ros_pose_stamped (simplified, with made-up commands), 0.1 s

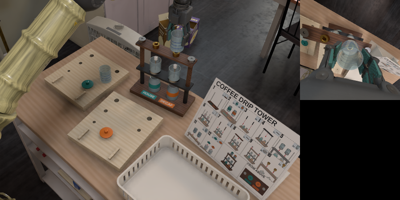R 871 -572 1250, 0 0 -100, -19 -98 0, 57. Base. Camera -210 -840 2089, 63 22 -75, 35 -94 2
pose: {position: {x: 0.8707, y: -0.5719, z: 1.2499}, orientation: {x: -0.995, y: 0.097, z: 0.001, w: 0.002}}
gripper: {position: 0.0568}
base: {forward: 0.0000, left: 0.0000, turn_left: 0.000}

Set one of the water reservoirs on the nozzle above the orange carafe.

pose: {position: {x: 0.8708, y: -0.5718, z: 1.2452}, orientation: {x: -0.995, y: 0.097, z: 0.001, w: 0.002}}
gripper: {position: 0.0440}
